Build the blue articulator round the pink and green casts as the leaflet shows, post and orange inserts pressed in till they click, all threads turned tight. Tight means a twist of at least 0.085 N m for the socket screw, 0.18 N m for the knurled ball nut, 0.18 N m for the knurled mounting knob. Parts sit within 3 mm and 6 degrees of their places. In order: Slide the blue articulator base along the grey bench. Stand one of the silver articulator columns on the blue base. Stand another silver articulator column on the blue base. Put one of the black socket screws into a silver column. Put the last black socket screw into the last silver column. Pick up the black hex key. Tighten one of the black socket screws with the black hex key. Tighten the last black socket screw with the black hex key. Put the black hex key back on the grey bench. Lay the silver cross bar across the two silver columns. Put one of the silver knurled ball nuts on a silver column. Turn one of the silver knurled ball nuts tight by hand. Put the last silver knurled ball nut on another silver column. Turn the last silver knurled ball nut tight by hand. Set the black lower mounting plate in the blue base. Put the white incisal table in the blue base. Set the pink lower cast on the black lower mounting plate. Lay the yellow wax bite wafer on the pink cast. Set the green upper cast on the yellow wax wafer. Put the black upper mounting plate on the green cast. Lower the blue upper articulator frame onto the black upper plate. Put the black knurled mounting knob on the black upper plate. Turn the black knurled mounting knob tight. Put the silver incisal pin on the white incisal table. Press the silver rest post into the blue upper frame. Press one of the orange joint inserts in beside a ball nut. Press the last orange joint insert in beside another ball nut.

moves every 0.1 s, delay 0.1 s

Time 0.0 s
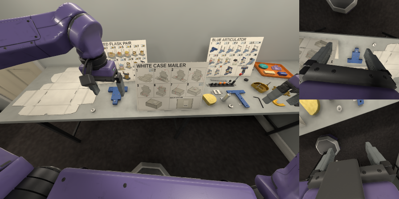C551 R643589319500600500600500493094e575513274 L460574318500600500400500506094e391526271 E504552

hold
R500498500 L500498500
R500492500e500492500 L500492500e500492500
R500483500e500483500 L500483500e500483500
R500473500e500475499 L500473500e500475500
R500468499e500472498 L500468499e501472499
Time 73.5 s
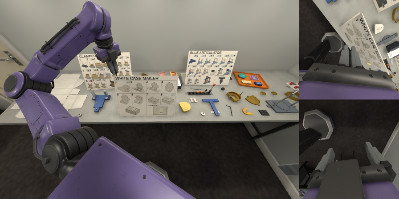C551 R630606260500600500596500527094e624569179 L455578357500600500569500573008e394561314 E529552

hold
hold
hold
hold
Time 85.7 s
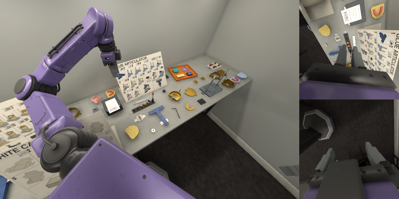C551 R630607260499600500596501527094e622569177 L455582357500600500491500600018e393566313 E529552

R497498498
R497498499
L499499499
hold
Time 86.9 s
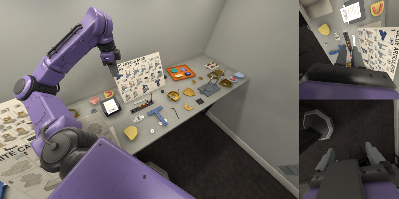C551 R630606260500600500596500527094e623569178 L455582357500600500490500600018e394566315 E529552

L510535498500492500500
L513546498500489500500
L516555498500485500500
L517558498500482500500
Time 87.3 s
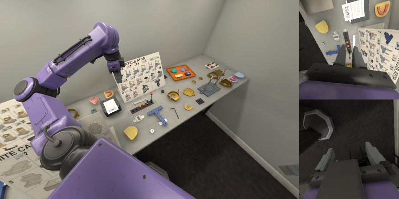C551 R630606260500600500596500527094e623569179 L459596357500600500479500598021e393569314 E529552

L517559498500479500500
L517559497500478499500
L517558497501478499500
L516558497501479499500
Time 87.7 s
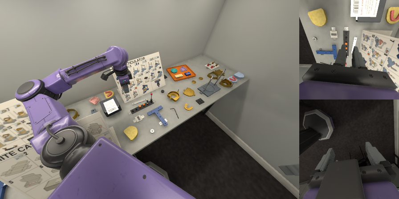C551 R630606260500600500596500527094e623569178 L464613356500600499458500591021e393571314 E529552

L516559497500479500500
L516561497500479500500
L515560498500481500500e510515509
L512556498501484499500e510516508
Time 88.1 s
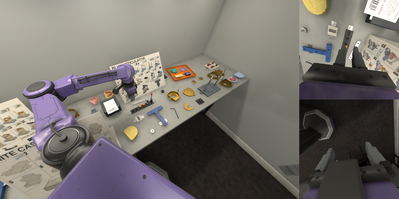C551 R630606260500600500596500527094e623569179 L470633355499600499438500578021e396574316 E529552

L508545499500489499500
L504533499501493499500
L501518500500496500500
hold
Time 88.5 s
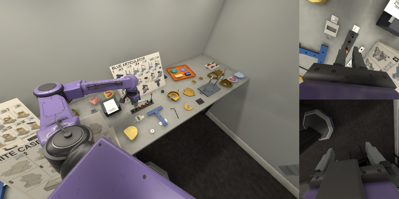C551 R630606260500600500596500527094e623569178 L473649355500600500428500569021e398579319 E529552

hold
hold
L499509499
L498519499
L498528499
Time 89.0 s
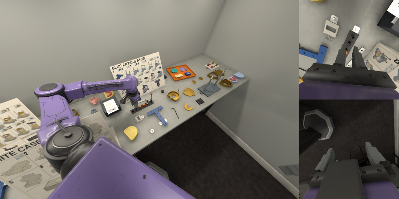C551 R630606260500600500596500527094e623569179 L472651355500600500428500569021e399579319 E529552

L498529500
L499525500501500499500
L499519500
L500511500
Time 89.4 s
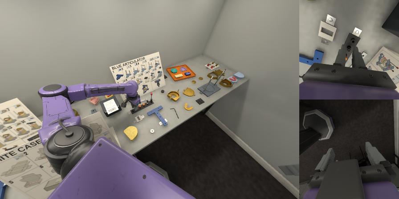C551 R630606260500600500596500527094e623569178 L472660355500600500428500569021e400581319 E529552

hold
hold
hold
L500500500500500500478
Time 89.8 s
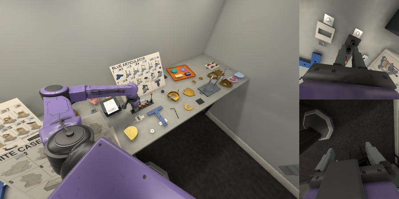C551 R630606260500600500596500527094e623569178 L472662355500600500427500569021e400582319 E529552

hold
hold
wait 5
L500491500
L500481500
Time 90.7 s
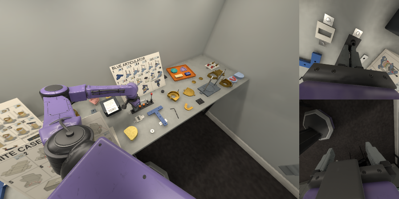C551 R630606260500600500596500527094e623569178 L472662355500600500427500569008e400582319 E529552

L499466500500502500500
L498455500500504500500
L496445500500508501500
L494438501500510501500
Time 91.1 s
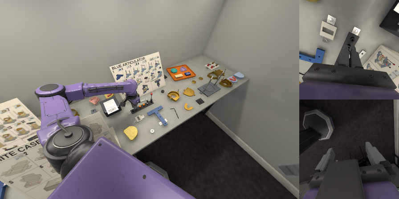C551 R630606260500600500596500527094e623569178 L471651355501600501429500571008e397578317 E529552

L491434501499513501500
L488433502499515500500
L486433502499516500500
L484433503499516500500
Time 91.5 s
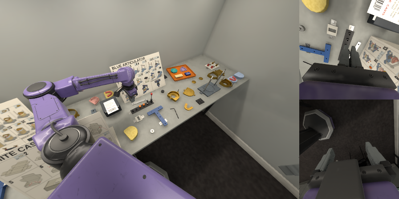C551 R630606260500600500596500527094e623569178 L468629355500600500441500581008e394573314 E529552

L484433502500516501500
L483434503500516501500
L483434503500516501500
L482434503499515501500e503494505
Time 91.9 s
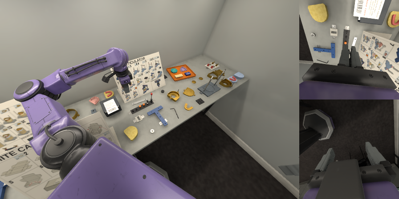C551 R630606260500600500596500527094e623569178 L463607356500600501457500590008e393569313 E529552

L482436503499514501500
L484441503500512500500
L487452503500508500500
L491464502500505500500
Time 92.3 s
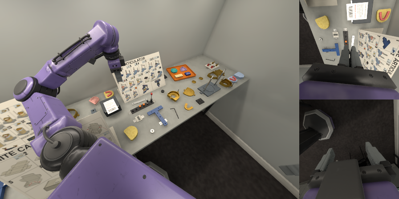C551 R630606260500600500596500527094e623569178 L457585357500600500471500596008e395566315 E529552

L494479501
hold
hold
hold
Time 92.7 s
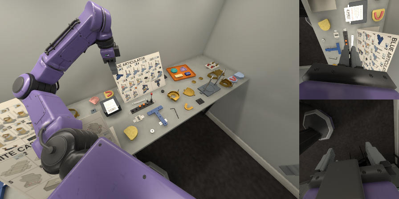C551 R630606260500600500596500527094e623569179 L455578357500600500474500597008e395564315 E529552

hold
B498500503
B491500512
B481500526
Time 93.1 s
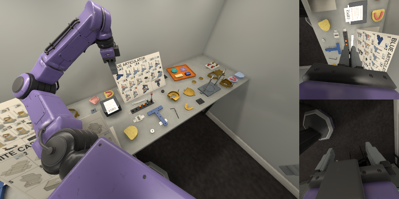C551 R630606260499600500596501527094e623569178 L455578357500600500474500597008e395564315 E529552

R498499499 B471499542
L495498496 B462498557
B454497569
L496499498 B447496575
